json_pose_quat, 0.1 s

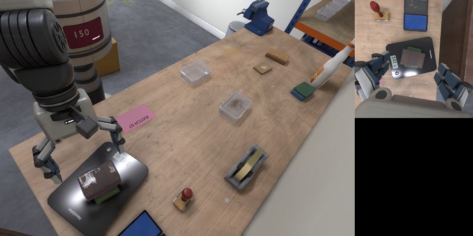R 637 -257 150, 31 -6 -95, -18 -98 0, 120. Camera 860 -288 572, -34 50 -80, 70 70 14
{"arm": {"position": [0.637, -0.257, 0.150], "rotation": [0.016, 0.983, -0.091, 0.158], "gripper": 0.120}}

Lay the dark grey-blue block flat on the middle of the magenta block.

{"arm": {"position": [0.628, -0.255, 0.179], "rotation": [0.015, 0.983, -0.091, 0.155]}}
